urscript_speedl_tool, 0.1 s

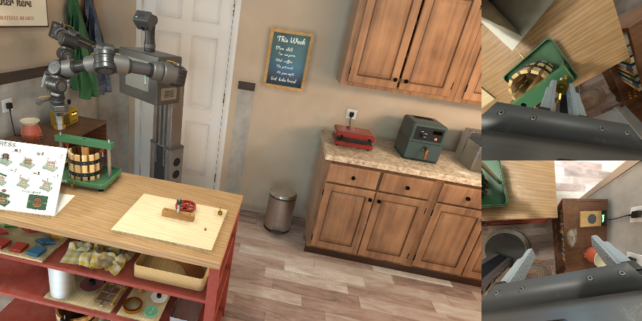R -1009 521 1990, -26 94 -22, -96 -27 -1, 110. L -841 628 1687, 0 100 0, -56 0 83, 21. Base. Camera 908, 5 38 92, 99 -13 0

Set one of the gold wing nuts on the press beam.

speedl(in_tool([0.000, 0.000, 0.000, 0.00, 0.00, 0.00]), a=5) # right
rq_move(0) # right
speedl(in_tool([0.001, -0.003, 0.021, 0.00, 0.00, 0.00]), a=5) # left
rq_move(255) # left
set_base([0.000, 0.000, 0.00])
